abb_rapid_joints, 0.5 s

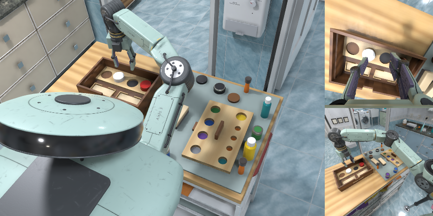R joints 3 112 -89 72 -70 97 53, 710 345 105, 1 0 -100, 31 -95 0, 57. Torso joints 619. Base. Camera -87 -342 997, 55 36 -75, 48 -88 -8
MoveAbsJ [2.9,111.8,-88.9,72.1,-69.6,97.1,52.6], vmax, fine, tool0;
g_MoveTo 56.5;
Set_torso [618.9];
Set_base [0.0,0.0,0.0];

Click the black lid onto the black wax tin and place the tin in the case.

MoveAbsJ [17.3,113.6,-89.8,74.4,-67.4,96.5,69.6], vmax, fine, tool0;
Set_base [-0.1,-0.2,0.0];
